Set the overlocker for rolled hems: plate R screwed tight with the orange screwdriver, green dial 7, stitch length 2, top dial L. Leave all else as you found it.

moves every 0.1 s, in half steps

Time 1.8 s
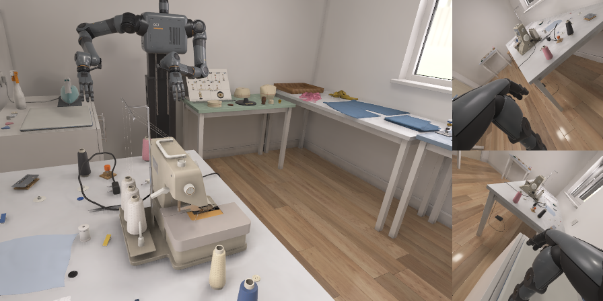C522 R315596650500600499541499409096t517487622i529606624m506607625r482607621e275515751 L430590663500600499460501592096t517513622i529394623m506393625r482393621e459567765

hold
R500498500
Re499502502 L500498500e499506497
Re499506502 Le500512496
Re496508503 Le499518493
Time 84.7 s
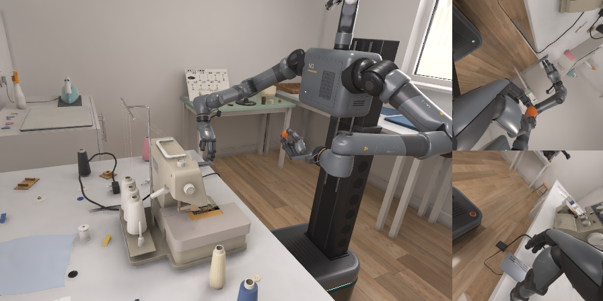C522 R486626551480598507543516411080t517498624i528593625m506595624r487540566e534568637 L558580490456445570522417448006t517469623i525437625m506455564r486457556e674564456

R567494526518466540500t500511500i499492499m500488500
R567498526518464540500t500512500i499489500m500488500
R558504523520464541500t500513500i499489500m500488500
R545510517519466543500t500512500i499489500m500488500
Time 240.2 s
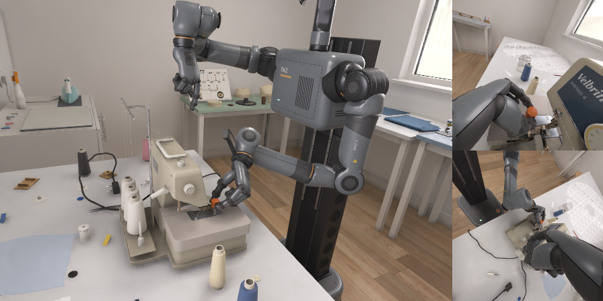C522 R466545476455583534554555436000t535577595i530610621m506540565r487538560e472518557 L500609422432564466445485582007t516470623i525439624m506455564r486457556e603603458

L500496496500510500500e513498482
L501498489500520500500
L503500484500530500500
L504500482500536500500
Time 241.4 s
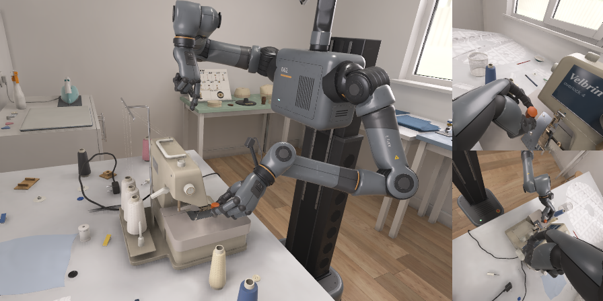C522 R467545476455583534554555436000t535577595i530610621m506540565r487538560e472518557 L501608413426565519512485598007t516470623i525439624m506455564r486457556e628592433

L499498493500514500500
L500500496500504500500
hold
hold
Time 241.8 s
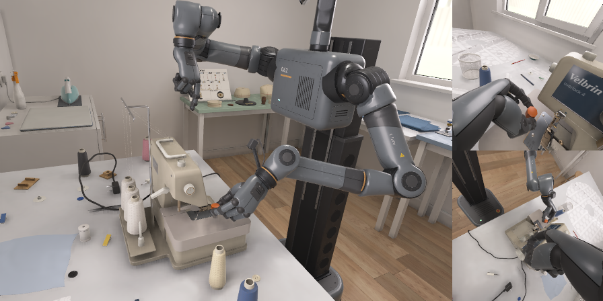C522 R466545476455583534554555436000t535577595i530610621m506540565r487538560e472518557 L501608412428565524519485597007t516470623i525439624m506455564r486457556e629589430

hold
L505500504502488501500
L510500507502474501500
L512500508502466501500e484526543
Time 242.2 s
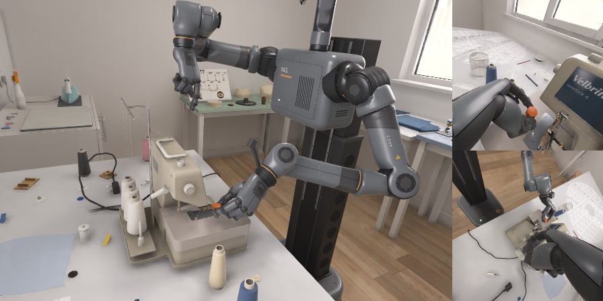C522 R467545476455583534554555436000t535577595i530610621m506540565r487538560e472518557 L502608413425564516507484598007t516470623i525439624m506455564r486457556e628592434

L509500509502464501500
L509500509502464501500
L509500509503464499500
L509500509504462500500
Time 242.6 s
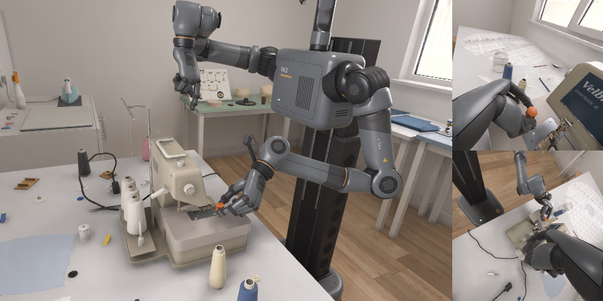C522 R467545476455583534554555436000t535577595i530610621m506540565r487538560e472517557 L504608414423564496480482596007t516470623i525439624m506455564r486457556e623597444

L506500510504462502500e464520538
L506500512502462501500e462516533
L506500512502464501500
L506500512502464501500
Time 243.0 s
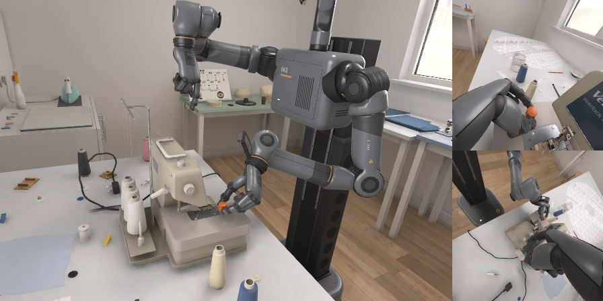C522 R466545476455583534554555436000t535577595i530610621m506540565r487538560e472517557 L506608415426563476455479587007t516470623i525439624m506455564r486457556e615601452

L506500512501464503500
L505500513501464503500
L505502513504462502500
L503500512504462502500
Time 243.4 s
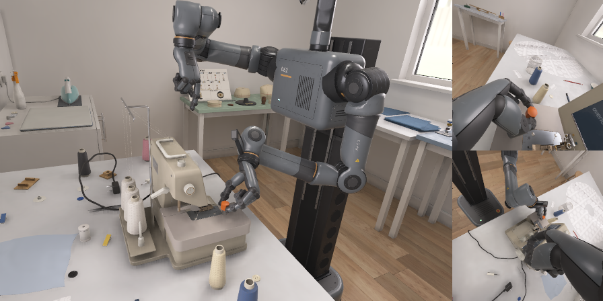C522 R467545476455583534554555436000t535577595i530610621m506540565r487538560e472517557 L507608417434562458433477571006t516470623i525439624m506455564r486457556e606603460

L500500513501462503500e450502525
L500500513501464503500e451500519
L500500513501464503500e453496510
L500500513501466503500e454494498
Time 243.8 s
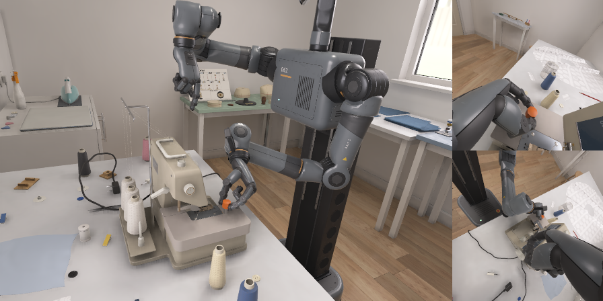C522 R466545476455583534554555436000t535577595i530610621m506540565r487538560e472518557 L507608420446561442417475550006t516470623i525439624m506455564r486457556e595603465

L499500511499472502500e461494490
L499500506500482500500e475498492
hold
hold
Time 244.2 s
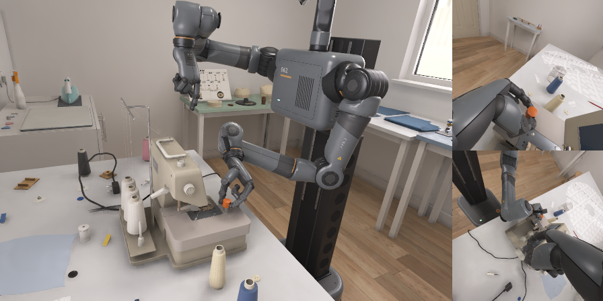C522 R466545476455583534554555436000t535577595i530610621m506540565r487538560e472518557 L508608421453561436412475541006t516470623i525439624m506455564r486457556e590602463

hold
hold
hold
L485502499500502500500
L468504502500504500500e478494485
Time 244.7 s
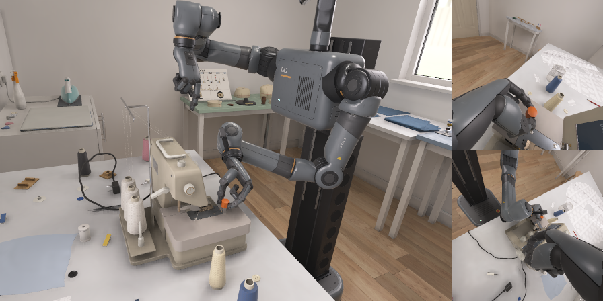C522 R467545476455583534554555436000t535577595i530610621m506540565r487538560e472518557 L506609421452561437413475541006t516470623i525439624m506455564r486457556e589602463

L463504507e472494484
L469506509e477494484
L483506507e487496489
L495504502
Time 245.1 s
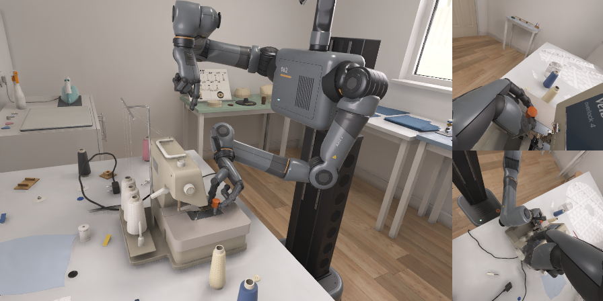C522 R466545476455583534554555436000t535577595i530610621m506540565r487538560e472517557 L500610422452561437413475542006t516470623i525439624m506455564r486457556e584600460

L500504500t504486497
L500504500
hold
hold
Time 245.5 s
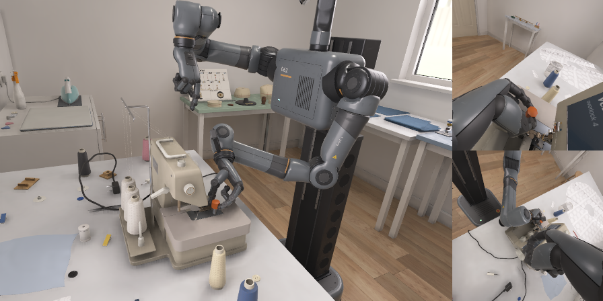C522 R466545476455583534554555436000t535577595i530610621m506540565r487538560e472517557 L500610422452561437413475542007t517470624i525438624m506455564r486457556e584601460

hold
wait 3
L501500498
L499500497
L499500497
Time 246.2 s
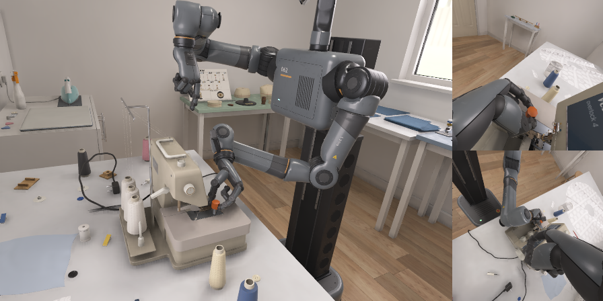C522 R466545476455583534554555436000t535577595i530610621m506540565r487538560e472517557 L500610422452561437413475542007t517470624i525438624m506455564r486457556e584601460

L499500497
hold
L501500498
L501500498
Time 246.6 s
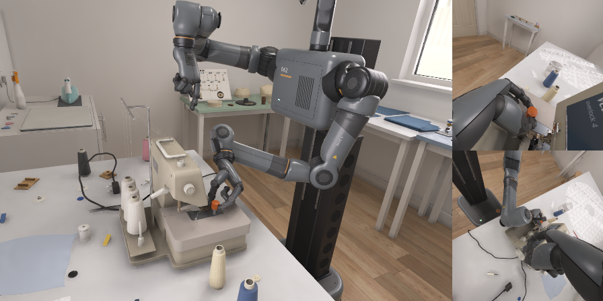C522 R466545476455583534554555436000t535577595i530610621m506540565r487538560e472517557 L500611421452561437413475542007t517470624i525438624m506455564r486457556e584600460

L502500496
hold
hold
hold
hold
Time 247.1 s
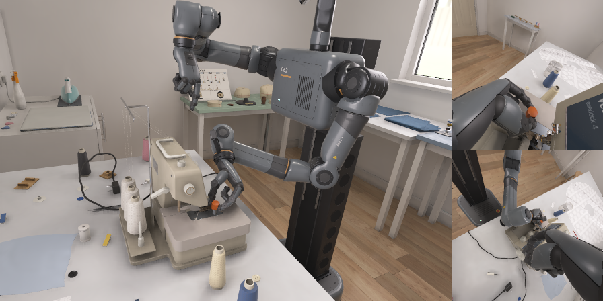C522 R466545476455583534554555436000t535577595i530610621m506540565r487538560e472517557 L500611421452561437413474542007t517470624i525439624m506455564r486457556e584601460

L501500503
hold
L501500503
hold
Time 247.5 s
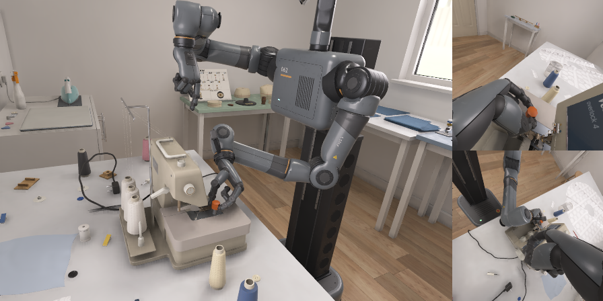C522 R466545476455583534554555436000t535577595i530610621m506540565r487538560e472517557 L500611421452561437413475542007t517470624i525438624m506455564r486457556e584601460

L501500503
L503500504
hold
hold
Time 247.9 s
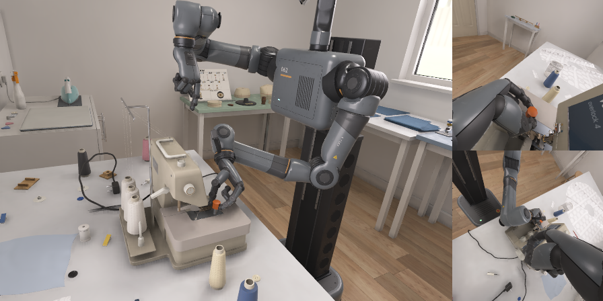C522 R467545476455583534554555436000t535577595i530610621m506540565r487538560e472517557 L500611422452561437413475542007t517470624i525438624m506455564r486457556e584601460

L501500498
L502500496
hold
L501500498
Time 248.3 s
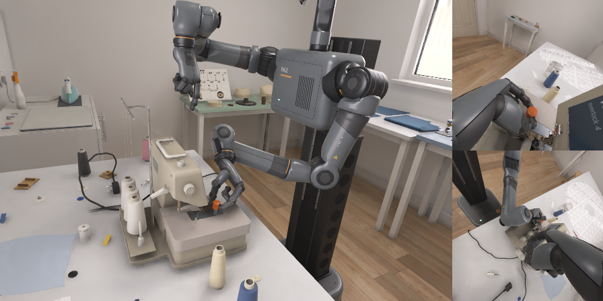C522 R466545476455583534554555436000t535577595i530610621m506540565r487538560e472517557 L501611422452561437413474542007t517470624i525438624m506455564r486457556e584601460

L499500497
L501500498
hold
hold
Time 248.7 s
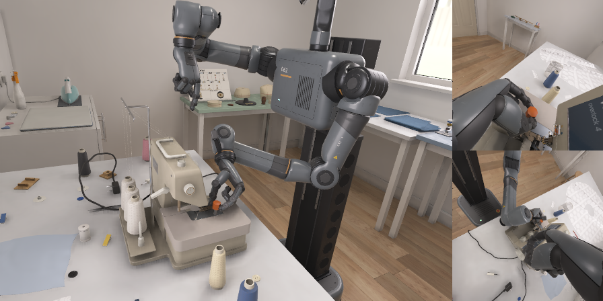C522 R466545476455583534554555436000t535577595i530610621m506540565r487538560e472517557 L501611421452561437413475542007t517470624i525438624m506455564r486457556e585601460

L502500501
hold
hold
hold
Lt503485495i499512496
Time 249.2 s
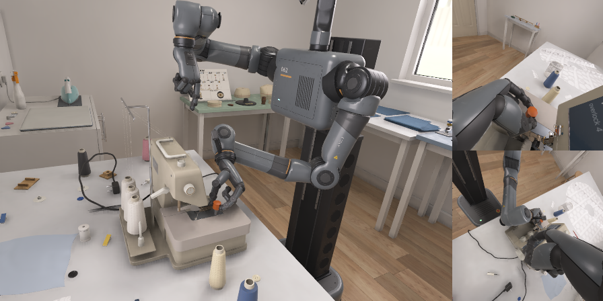C522 R466545476455583534554555436000t535577595i530610621m506540565r487538560e472517557 L501611421452561437413475542007t517470624i525438624m506455564r486457556e585601460

hold
hold
L500498500498500495500
L497498501497500492500
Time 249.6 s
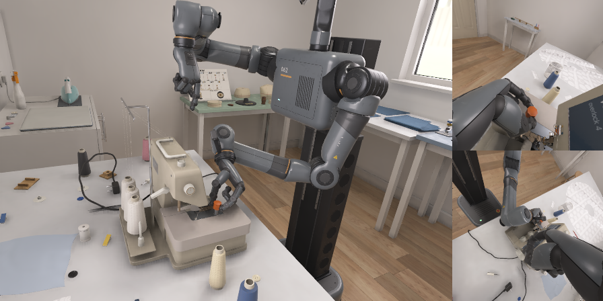C522 R467545476455583534554555436000t535577595i530610621m506540565r487538560e472517557 L501610421453562437412477542006t517469623i525438625m506455564r486457556e584601460

L495500502498500490500e489498510
L495500502498500490500
L495500502499500493500e490498515
L496500500498500495500e493498514
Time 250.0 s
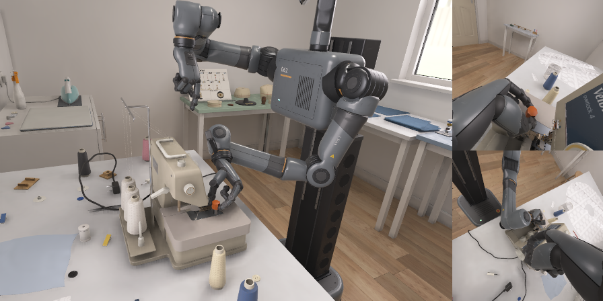C522 R466545476455583534554555436000t535577595i530610621m506540565r487538560e472518557 L500610422457564436411483543006t517469623i525438625m506455564r486457556e582600462

hold
hold
hold
hold
hold
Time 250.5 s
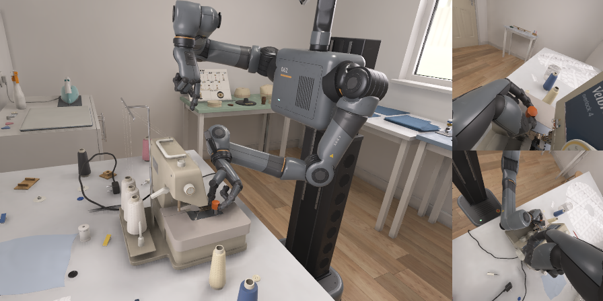C522 R467545476455583534554555436000t535577595i530610621m506540565r487538560e472518557 L500610422458564436411484543006t517469623i525438625m506455564r486457556e581600463

L501502503496500500500t503481493i498519492
L501502503493502501500t503478492i498521491
L502502501495510502500i498522491
L503502499499520502500t504478492
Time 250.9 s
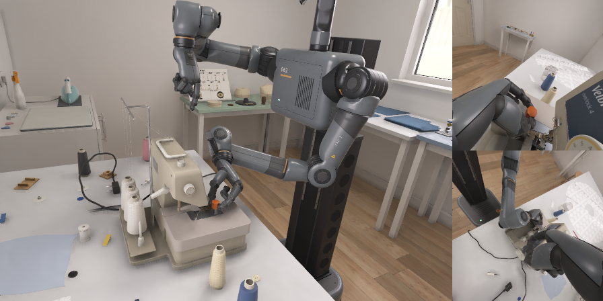C522 R466545476455583534554555436000t535577595i530610621m506540565r487538560e472518557 L500610422454561436413485548005t515468623i525438624m506455564r486457556e583600462

L504502497500528500500t505478492
L504502495501530498500
L504502495501530498500
L504502495500530500500
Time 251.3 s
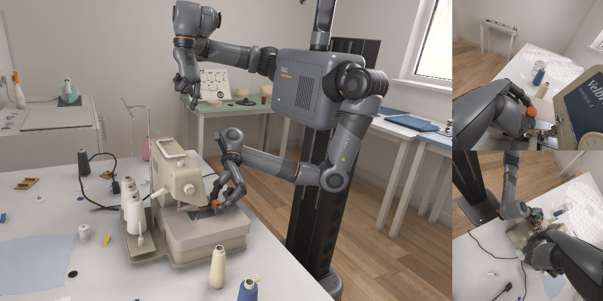C522 R467545476455583534554555436000t535577595i530610621m506540565r487538560e472518557 L500610422441561447426485565005t516468623i525438625m506455564r486457556e592602459

L504502497500530500500
L504502497500526500500
L501502498500516500500
hold
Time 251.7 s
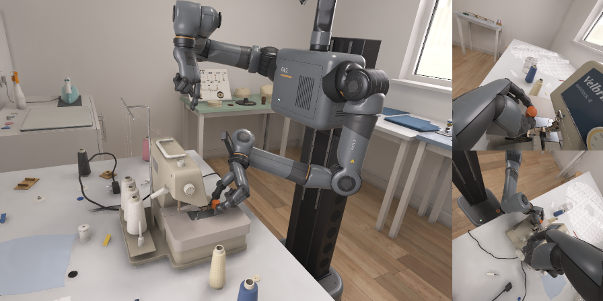C522 R467545476455583534554555436000t535577595i530610621m506540565r487538560e472518557 L500610422434561456436485576005t516468623i525438625m506455564r486457556e600603455

hold
hold
hold
L503502495508510497500
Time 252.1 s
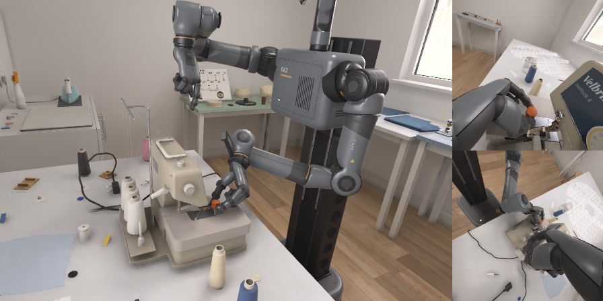C522 R467545476455583534554555436000t535577595i530610621m506540565r487538560e472518557 L500610422434561457437485576005t516468623i525438625m506455564r486457556e600602455

L502500492513520495500
L502500492510526498500t506478492
L501500494504530500500
L501502494500530500500
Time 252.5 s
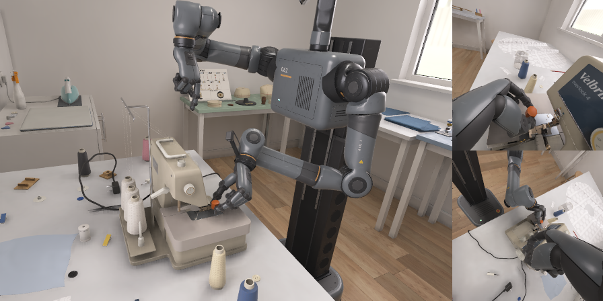C522 R467545476455583534554555436000t535577595i530610621m506540565r487538560e472518557 L500610421428565475453481586005t516468623i525438625m506455564r486457556e606602452

L503502495500530500500
L502500496500528500500
L502500496500524500500
L499500497500514500500
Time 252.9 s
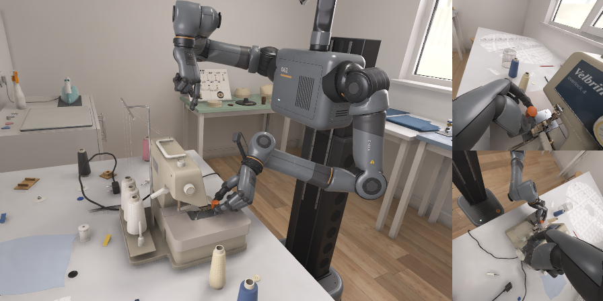C522 R467545476455583534554555436000t535577595i530610621m506540565r487538560e472518557 L501610420424565489470481594005t516468623i525438625m506455564r486457556e614600447

hold
L500500500
hold
hold
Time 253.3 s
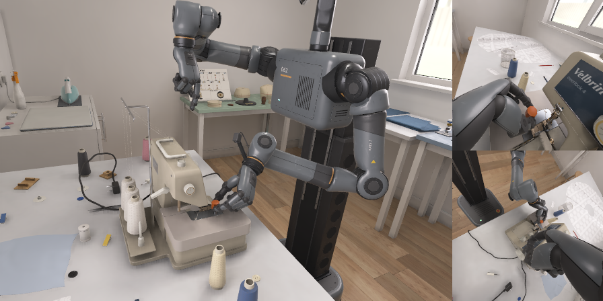C522 R466545476455583534554555436000t535577595i530610621m506540565r487538560e472518557 L501610420424564489471481594005t516468623i525438625m506455564r486457556e615600446

hold
L501502498499512502500e518492482
L502502496498524504500
L503502495501530503500
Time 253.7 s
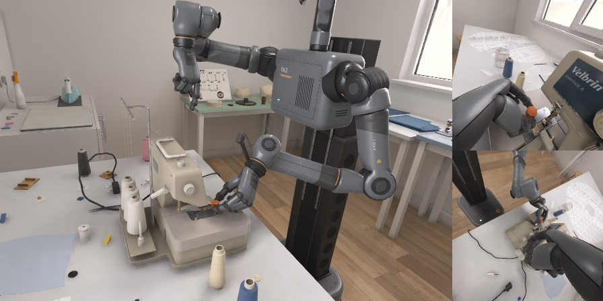C522 R466545476455583534554555436000t535577595i530610621m506540565r487538560e472518557 L501610420423563497482482597005t516468623i525438625m506455564r486457556e619598443

L501502494502532501500
L499502493500534500500e534474457
L499500493500534500500
L501500494500530500500
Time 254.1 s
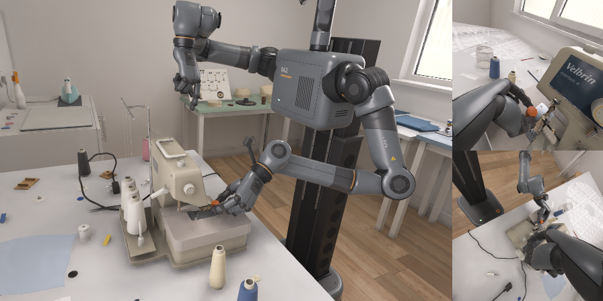C522 R467545476455583534554555436000t535577595i530610621m506540565r487538560e472518557 L501610420424563516506481598005t516468623i525438625m506455564r486457556e626593435

L500500496500526500500
L499500497500516500500
hold
hold
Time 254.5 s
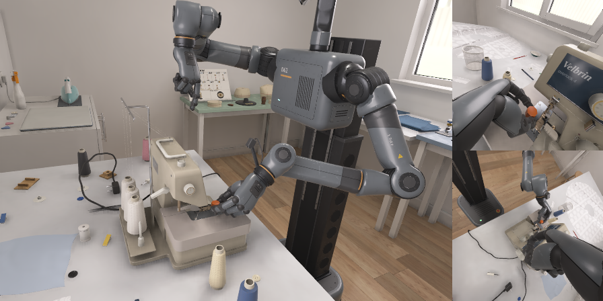C522 R467545476455583534554555436000t535577595i530610621m506540565r487538560e472518557 L501610419426563524515481597005t516468623i525438625m506455564r486457556e629590431

hold
hold
L500496500
L501490498
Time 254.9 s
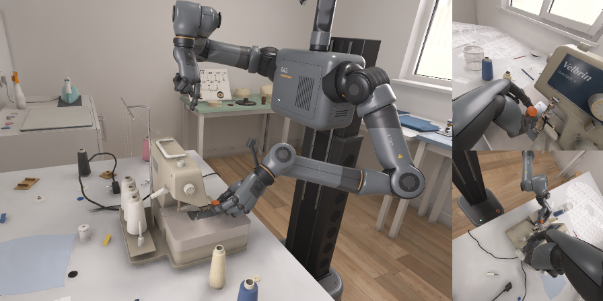C522 R467545476455583534554555436000t535577595i530610621m506540565r487538560e472518557 L501610419426563524515481597005t516468623i525438625m506455564r486457556e629590431

L500490487497500501500
L501494476495500502500t507478492i498523490
L501494470e506486483
L504494469497500501500
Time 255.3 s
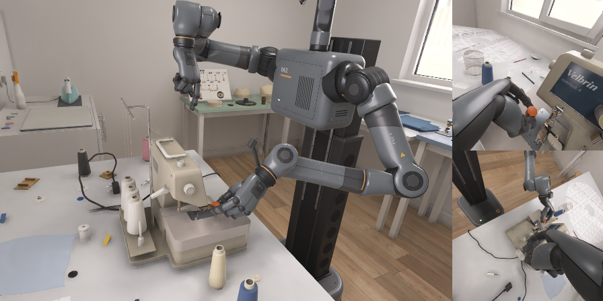C522 R466545476455583534554555436000t535577595i530610621m506540565r487538560e472518557 L501608414426563522515484598006t517469623i525438625m506455564r486457556e629588429

L502496479
hold
L500498500
hold
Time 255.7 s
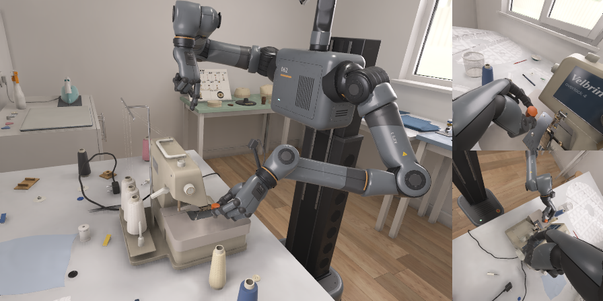C522 R466545476455583534554555436000t535577595i530610621m506540565r487538560e472518557 L501608412426563522515484598006t518469623i525438625m506455564r486457556e630587427

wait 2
L501500498
R499500502 B499500498
R500500504500502500500 L500500496 B498500496
R498500508 L499498493500498500500 B497500493
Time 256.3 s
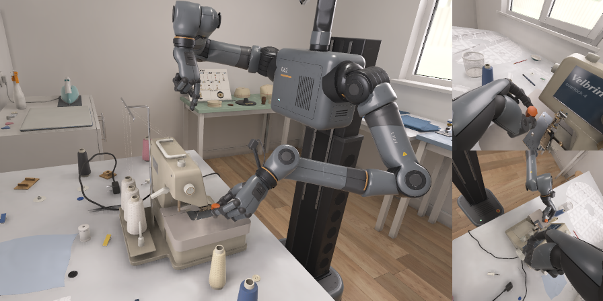C522 R467545477455583534553555436000t535577595i530610621m506540565r487538560e473518558 L501608412426563522515484598006t518469623i525438625m506455564r486457556e630587427

R497498510500502500500 L497498492 B496500490
R497500512500502500500 L498500490500498500500 B494500488
R497500512500502500500 L500500487500496500500 B493500486
R498500508500502500500 L504498482500496500500 B493500485
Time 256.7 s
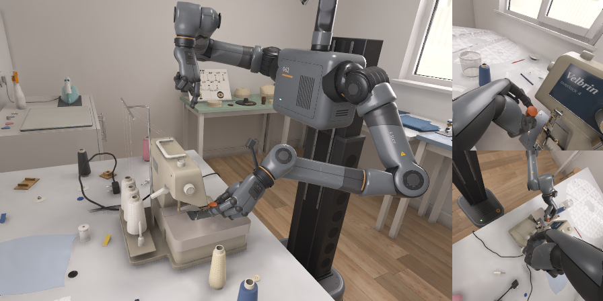C522 R466545484457583536550555434000t535577595i530610621m506540565r487538560e476518565 L499608414426563523517484597006t518469623i525438625m506455564r486457556e628587427

R499498506500502500500 L507498477500496500500 B492500483
R499500506 L507502472500494500500 B491500482
R499500506500502500500 L507500472500492500500 B490500481
R499500506 L508498470500492500500 B490500480
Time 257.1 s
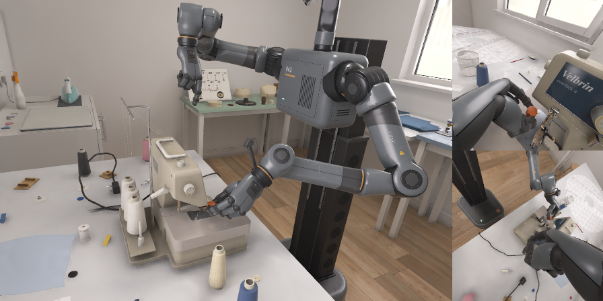C522 R468545494459583539546555430000t535577595i530610621m506540565r487538560e482518574 L498608415426563524518484597006t518469623i525438625m506455564r486457556e627587427

R498500508 L509498467500492500500e504492491 B489500478
R499500506500502500500 L509500467500492500500 B489500477
R500500504 L510502465498492499500 B488500476
R500498504 L512500461498492499500 B488500476
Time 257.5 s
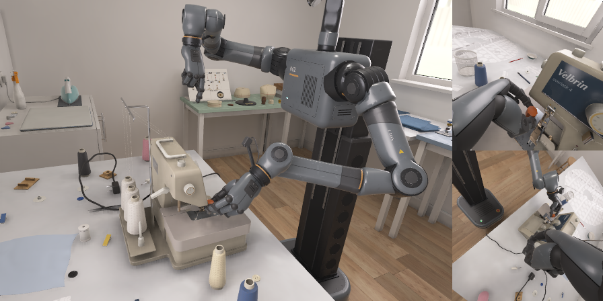C522 R470545505462583542540555427000t535577595i530610621m506540565r487538560e490518585 L497608416427563524519484597006t518469623i525438625m506455564r486457556e626586425

L515500460500490500500t504478492i498522491 B488500475
L515498460500490500500 B488500475
L512500461500490500500 B488500476
L513500460500490500500e512490494 B488500476
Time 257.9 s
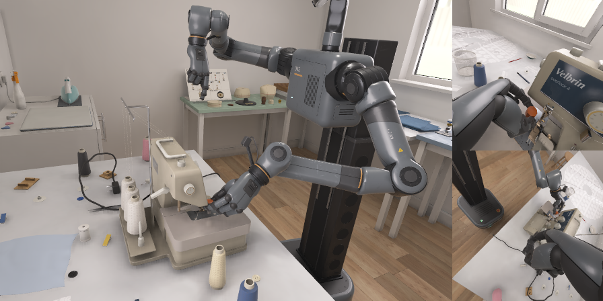C522 R474545516465583544535555425000t535577595i530610621m506540565r487538560e500518595 L496608417427563525519484597005t517468623i525438625m506455564r486457556e626585426

L517500460500490500500e512490493 B489500477
R501500498 L517500460500492500500 B489500478
R499500497 L515500460500492500500 B490500479
R500500496 L514498462500490500500 B490500480
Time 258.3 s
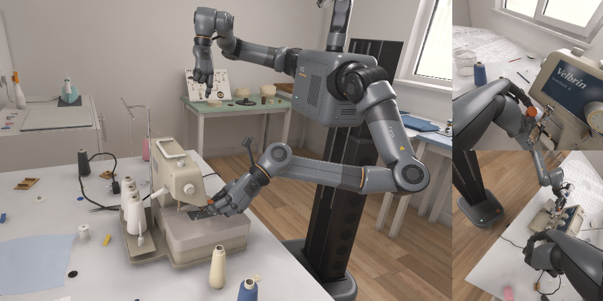C522 R478545527469583547530555422000t535577595i530610621m506540565r487538560e509518602 L497608417427563525519484597005t516468623i525438625m506455564r486457556e626583425

R500500496 L515500465500490500500 B491500480
R500500496500498500500 L515500469500492500500 B491500482
R501500494 L515500469500492500500e512490497 B492500484
R502500492 L514500471500492500500 B493500487
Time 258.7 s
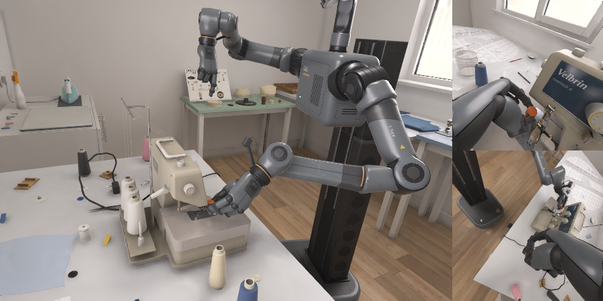C522 R482545534471583548526555421000t535577595i530610621m506540565r487538560e517518608 L497608416427563524518484597005t516468623i525438625m506455564r486457556e627582425

R500500491500498500500 L514500471498494499500 B494500489
R498500490 L514500476498494499500 B495500490
R499500493500498500500 L511500481500496500500 B496500492
R501500494 L510500485500496500500 B497500494
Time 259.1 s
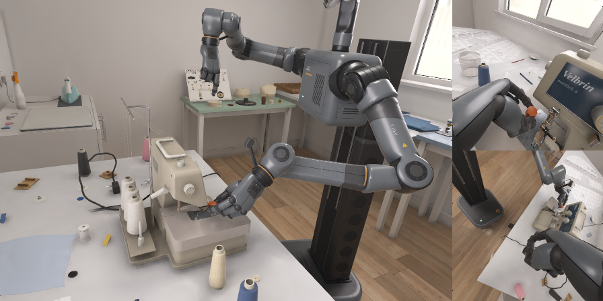C522 R484545536472583549524555420000t535577595i530610621m506540565r487538560e521518609 L499608415426564523517484597005t516468623i525438625m506455564r486457556e628581425

R500500491500498500500 L509500486
R499500488 L510500489500498500500
R498500490500498500500 L509500491500498500500
R499500493 L507500495
